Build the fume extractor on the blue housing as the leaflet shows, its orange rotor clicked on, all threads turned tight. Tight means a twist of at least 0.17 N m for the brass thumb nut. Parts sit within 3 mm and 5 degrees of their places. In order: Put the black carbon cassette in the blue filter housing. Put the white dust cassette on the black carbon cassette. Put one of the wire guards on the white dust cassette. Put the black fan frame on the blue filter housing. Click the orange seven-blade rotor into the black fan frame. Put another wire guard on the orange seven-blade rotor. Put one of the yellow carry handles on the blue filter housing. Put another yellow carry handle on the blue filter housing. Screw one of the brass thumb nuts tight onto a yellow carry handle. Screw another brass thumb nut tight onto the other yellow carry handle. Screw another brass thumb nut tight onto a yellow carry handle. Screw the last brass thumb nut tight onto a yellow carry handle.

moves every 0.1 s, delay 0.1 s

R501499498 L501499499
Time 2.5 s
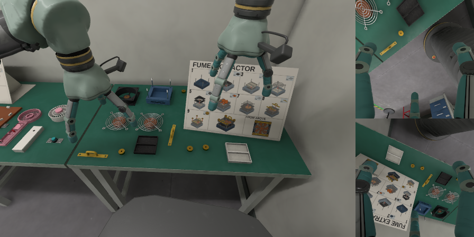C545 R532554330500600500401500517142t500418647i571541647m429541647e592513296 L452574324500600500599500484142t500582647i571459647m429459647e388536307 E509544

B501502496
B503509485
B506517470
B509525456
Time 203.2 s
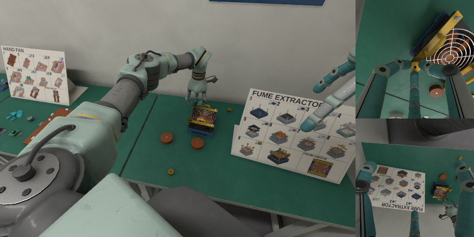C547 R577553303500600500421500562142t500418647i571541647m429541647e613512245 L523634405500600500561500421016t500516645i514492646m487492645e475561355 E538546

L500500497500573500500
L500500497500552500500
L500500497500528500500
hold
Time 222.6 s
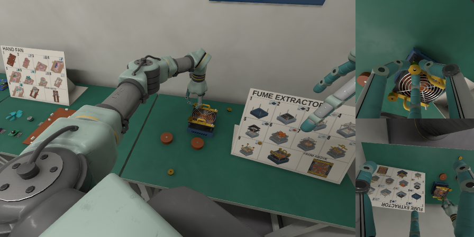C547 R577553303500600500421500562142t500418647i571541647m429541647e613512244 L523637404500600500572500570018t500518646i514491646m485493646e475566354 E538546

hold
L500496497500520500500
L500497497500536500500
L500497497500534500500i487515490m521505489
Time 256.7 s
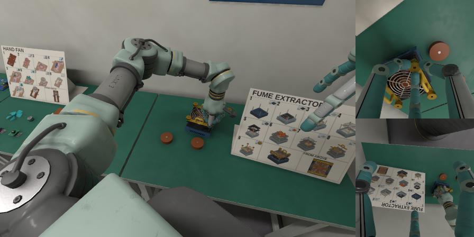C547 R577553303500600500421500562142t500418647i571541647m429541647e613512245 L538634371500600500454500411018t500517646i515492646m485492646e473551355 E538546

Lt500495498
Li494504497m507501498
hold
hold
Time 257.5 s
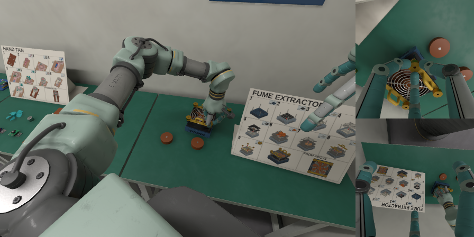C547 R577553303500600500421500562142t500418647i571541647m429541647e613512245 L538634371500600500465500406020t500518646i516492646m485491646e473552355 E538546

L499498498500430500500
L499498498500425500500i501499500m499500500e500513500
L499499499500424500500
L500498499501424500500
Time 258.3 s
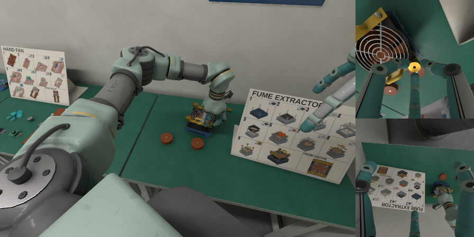C547 R577553303500600500421500562142t500418647i571541647m429541647e613512245 L538634371500600500598500479025t500521646i518490646m483490646e470559355 E538546

L500499498500424500500
L500499499500424500500
L499499498500424500500
L499498499500424500500
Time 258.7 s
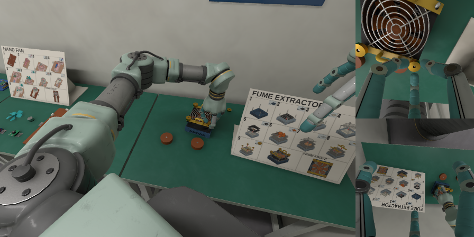C547 R577553303500600500421500562142t500418647i571541647m429541647e613512245 L538634371500600500578500563025t500521646i518491646m483490646e470562355 E538546

L499499498500423500500
L500498498500423500500e503517498
L500499499500424500500
L500499499500424500500
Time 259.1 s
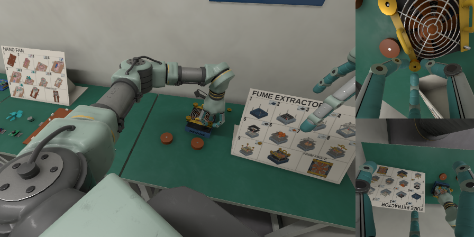C547 R577553303500600500421500562142t500418647i571541647m429541647e613512245 L538634371500600500500500600025t500521646i518490646m483490646e469567355 E538546

L500499499500424500500
L500498498500424500500
L500498498500424500500
L500498498500424500500
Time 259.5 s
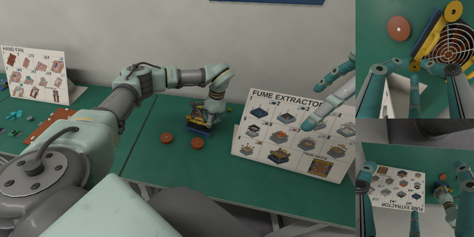C547 R577553303500600500421500562142t500418647i571541647m429541647e613512245 L538634371500600500423500564025t500521646i518490646m483490646e469572354 E538546

L500498498500424500500
L500499498500424500500
L500499499500424500500
L499499499500428500500
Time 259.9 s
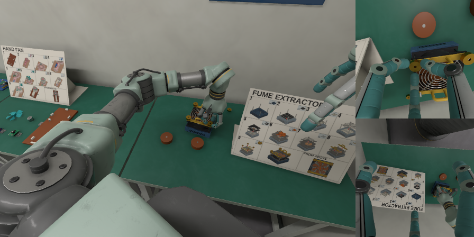C547 R577553303500600500421500562142t500418647i571541647m429541647e613512245 L538634371500600500402500480025t500521646i518490646m483490646e470577352 E538546

L499499499500448500500
L500498499500472500500
hold
L500498499
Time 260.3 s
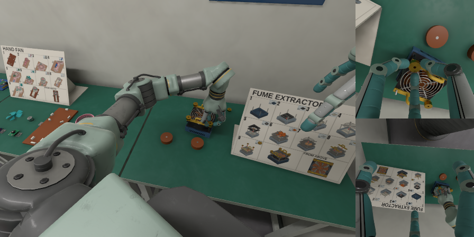C547 R577553303500600500421500562142t500418647i571541647m429541647e613512245 L538634371500600500421500439025t500521646i518490646m483490646e470580351 E538546

hold
hold
L500500498500510500500t500496500i496502500m503502500
L500501498500522500500
L500501499500542500500t500496500
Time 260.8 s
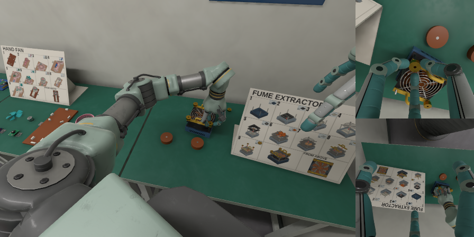C547 R577553303500600500421500562142t500418647i571541647m429541647e613512245 L538634371500600500418500443022t500519646i517491646m484490646e470579352 E538546

L499500499500558500500t500499500i499500500m500501500
L499500499500569500500t500496498i496503498m505502498
L499499499500574500500t500493497i492505496m509504496
L500499499500576500500t500493496i491506495m510504495
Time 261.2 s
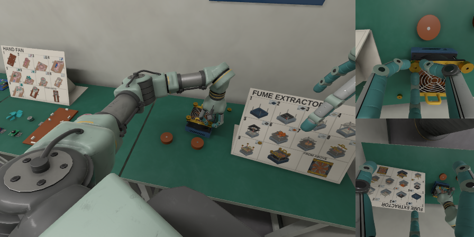C547 R577553303500600500421500562142t500418647i571541647m429541647e613512245 L538634371500600500400500506019t500518646i515491646m484492646e469575353 E538546

L500499499500576500500t500494497i493505496m508503496e502488502
L500499499500576500500t500496498i495504497m506502497
L500499499500576500500i495503498m505502498
L500499499500576500500
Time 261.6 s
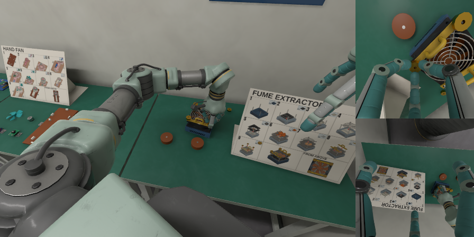C547 R577553303500600500421500562142t500418647i571541647m429541647e613512245 L538635371500600500441500581017t500517646i514492646m486492645e469570354 E538546

L500500499500576500500
L501500499500576500500
L501499499500576500500
L501499498500577500500
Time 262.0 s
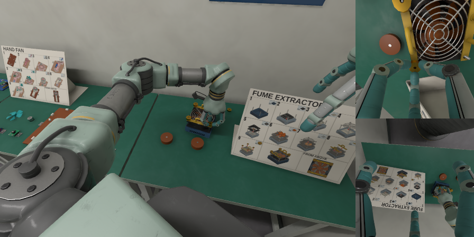C547 R577553303500600500421500562142t500418647i571541647m429541647e613512245 L538635371500600500525500597017t500517646i514492646m486492645e470565355 E538546

L500499498500577499500
L500500498500577499500
L500500498500576500500
L500500498500576500500
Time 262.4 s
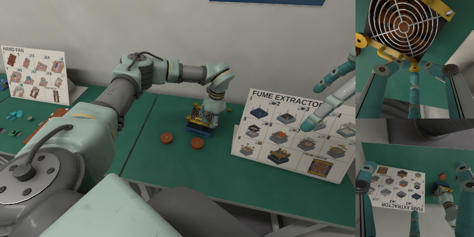C547 R577553303500600500421500562142t500418647i571541647m429541647e613512245 L538635371500600500591500541017t500516645i514492646m486492645e470560355 E538546

L500500498500576500500t500497499i495505497
L500500498500576500500
L500500498500576500500
L500500498500576500500
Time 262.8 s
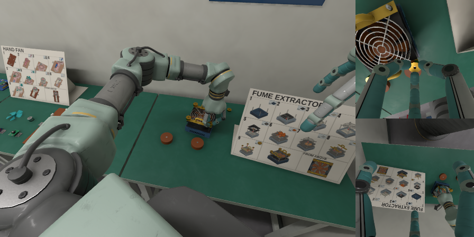C547 R577553303500600500421500562142t500418647i571541647m429541647e613512245 L538635371500600500590500456016t500516645i514492646m486492645e471557355 E538546

L500500498500576500500
L500500498500576500500
L500500498500577500500
L499500498500577500500
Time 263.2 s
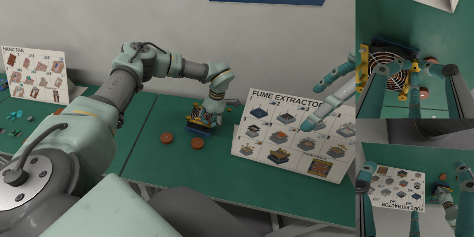C547 R577553303500600500421500562142t500418647i571541647m429541647e613512245 L538634371500600500522500403016t500516645i513493645m486492645e472553355 E538546

L499500498500572500500i496502498
L499500498500551500500
L499500499500528501500
hold
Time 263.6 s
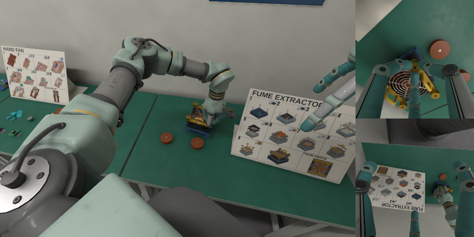C547 R577553303500600500421500562142t500418647i571541647m429541647e613512245 L538634371500600500451500413015t500516645i513494645m486492645e473551355 E538546

Li497501499m506502498
Lm505502498
Lt500497499i496501499
Lt500496499i495502498m505502498
L500500498500494500500t500497499i496501498m504502498
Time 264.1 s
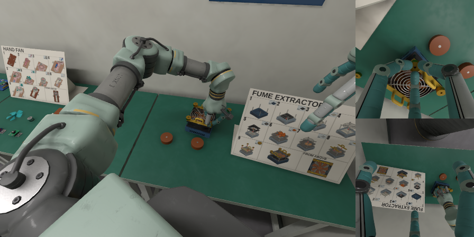C547 R577553303500600500421500562142t500418647i571541647m429541647e613512245 L538634371500600500446500416013t500515645i512494645m487493645e473551355 E538546

L500499498500485500500t500501500i500499500m500499500
L499498498500468500500t500505501i504497501m496498501
L499498499500449500500t500506502i505496502m495497502
L499498499500434500500t500506502i506495502m494497502
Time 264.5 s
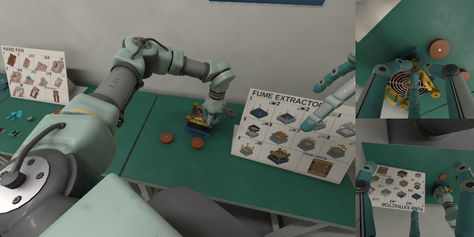C547 R577553303500600500421500562142t500418647i571541647m429541647e613512245 L538634371500600499474499404019t500518646i515492645m485491645e473552355 E538546

Re500501501 L500499499501427500500t500503501e499513500
L500498498501425500500i502499501
L499499498500424500500
L499498499500424500500m499500500
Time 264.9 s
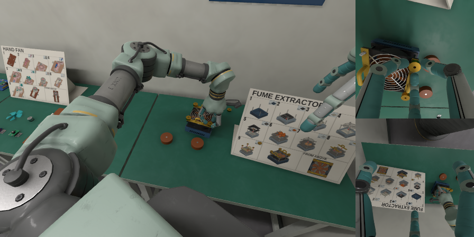C547 R577553303500600500421500562142t500418647i571541647m429541647e613512245 L538634371500600500556500417026t500521647i519489647m482489647e472555355 E538546

L499499499500424500500i499500500
L500498499500424500500m500501500
L500499498500424500500
L500498498500424500500
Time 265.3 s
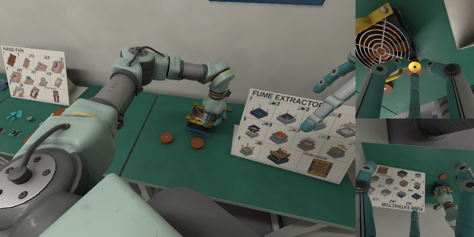C547 R577553303500600500421500562142t500418647i571541647m429541647e613512245 L538634371500600499600500490026t500521647i518489647m482490647e470559355 E538546

L500499498500424500500
L500498499501424500500
L500499498500424500500
L499499498500424500500
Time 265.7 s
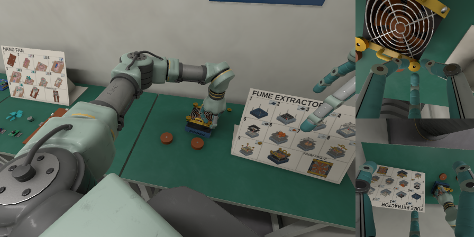C547 R577553303500600500421500562142t500418647i571541647m429541647e613512245 L538634371500600500570500571025t500521647i517490647m482490647e470562355 E538546

L500499499500424500500
L500498499500423500500
L500498499500423500500
L500498498500424500500e503518497
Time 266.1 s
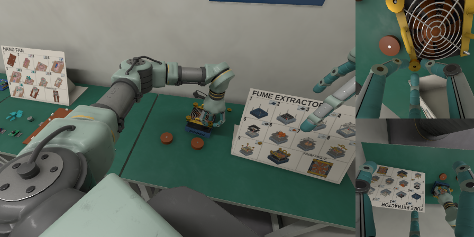C547 R577553303500600500421500562142t500418647i571541647m429541647e613512245 L538634371501600500489500599025t500521647i517490647m482490647e469567355 E538546

L500499498500424500500
L500499498500424500500
L500499499500424500500
L500499499500424500500
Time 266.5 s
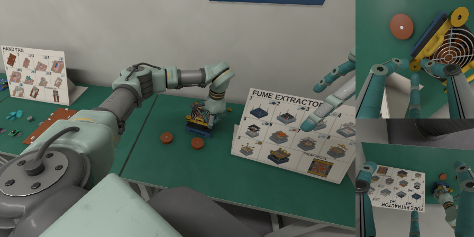C547 R577553303500600500421500562142t500418647i571541647m429541647e613512245 L538634371500600500416500555026t500521647i517490647m482490647e469572353 E538546

L500498499500424500500
L500498498500424500500
L499498498500424500500
L499499499500437500500
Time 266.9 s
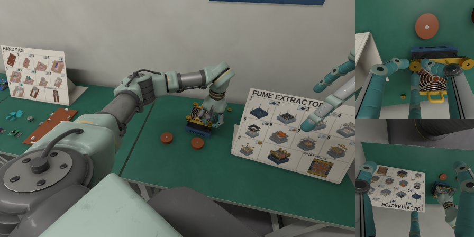C547 R577553303500600500421500562142t500418647i571541647m429541647e613512245 L538634371500600500405500470026t500521647i517490647m482490647e470577352 E538546

L499499499500461500500
L500499499500482500500
hold
hold
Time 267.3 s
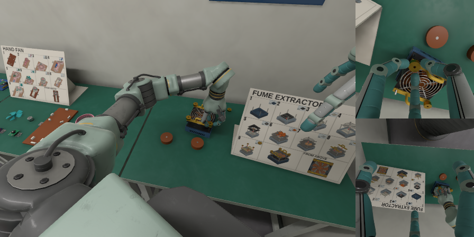C547 R577553303500600500421500562142t500418647i571541647m429541647e613512245 L538634371500600500421500439025t500521647i517490647m482490647e470580351 E538546

hold
L500499499500510500500t500495500i496503500m504502500
L500501499500523500500t500494500i495503500
L500501499500542500500m505502500
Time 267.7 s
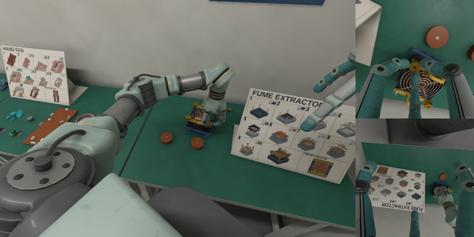C547 R577553303500600500421500562142t500418647i571541647m429541647e613512245 L538634371500600500415500447020t500518647i515491647m484491647e470579352 E538546

L499500498500558500500t500498499i498501499m502500499
L499500499501570500500t500495497i495504497m506502497
L499500499500575500500t500494497i493506496m507504496
L500500499500576500500i494506496
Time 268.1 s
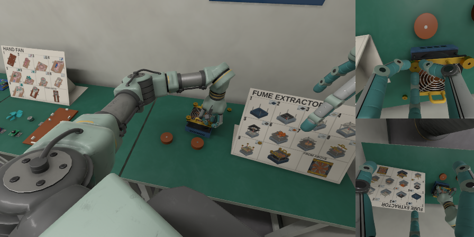C547 R577553303500600500421500562142t500418647i571541647m429541647e613512245 L538634371500600500401500517018t500517647i514491647m485492646e469574353 E538546

L500499499500576500500
L500499499500576500500m505503498
L500499499500576500500
L500500499500576500500
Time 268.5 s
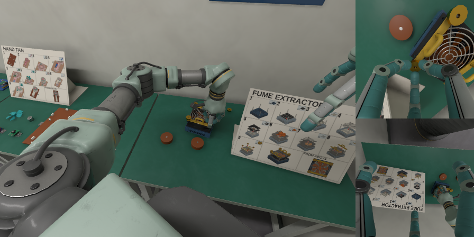C547 R577553303500600500421500562142t500418647i571541647m429541647e613512245 L538634371500600500451500587016t500517647i513492646m486492645e469569354 E538546

L500500499500576500500
L500500499500576500500
L500500499500576500500
L501500499500576500500
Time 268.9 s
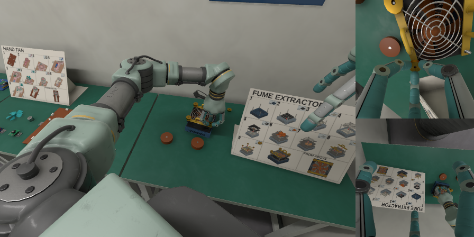C547 R577553303500600500421500562142t500418647i571541647m429541647e613512245 L538634371500600500536500593015t500516646i513492646m487492645e470564355 E538546

L501500499500576500500
L501500498500577500500
L500501498500577500500t500496498i495504498m504503498
L500501498500577500500i494504498m505502498
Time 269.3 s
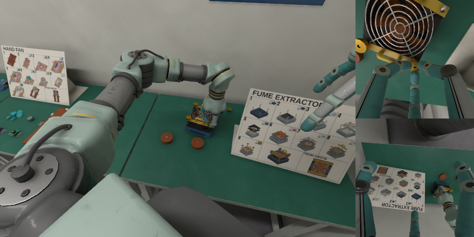C547 R577553303500600500421500562142t500418647i571541647m429541647e613512245 L538634371500600500595500531012t500514645i512492645m487493645e471559355 E538546

L500501498500576500500t500496498i493505497m506503497
L500501498500576500500t500496498i493506496m507503497
L501501498500576500500
L501501498500576500500
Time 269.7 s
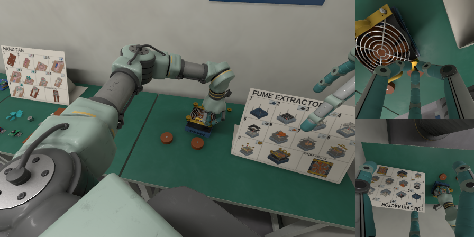C547 R577553303500600500421500562142t500418647i571541647m429541647e613512245 L538634372500600500584500446011t500512644i511492645m487494645e471556355 E538546

L500501498500577500500
L500501498500577500500
L500501498500577501500
L500501498500576501500
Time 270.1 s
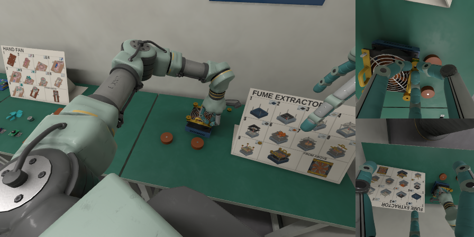C547 R577553303500600500421500562142t500418647i571541647m429541647e613512245 L538634372500600500511500401011t500512644i511492645m487494645e472552355 E538546

L500501498500572501500
L500501498500552500500
hold
hold
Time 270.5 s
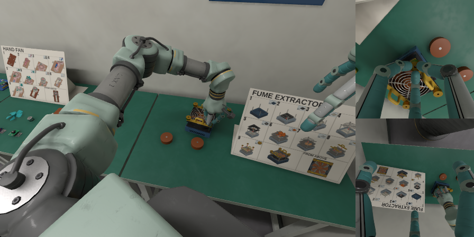C547 R577553303500600500421500562142t500418647i571541647m429541647e613512245 L538634372500600500448500414011t500513644i511492645m487494645e473550355 E538546

hold
hold
hold
hold
L499499498500490500500
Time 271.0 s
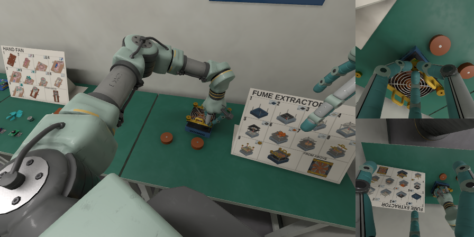C547 R577553303500600500421500562142t500418647i571541647m429541647e613512245 L538634372500600500446500416011t500513644i511492645m487494645e473550355 E538546

Re500502502 L499498498500478500500t500499500i497503498m504500498e501507500
L499498498500458500500t500505501i503500500m498497500
L500498497500442500500t500508502i506497501m494496501
L500498498500430500500t500509502i506496501m494497502
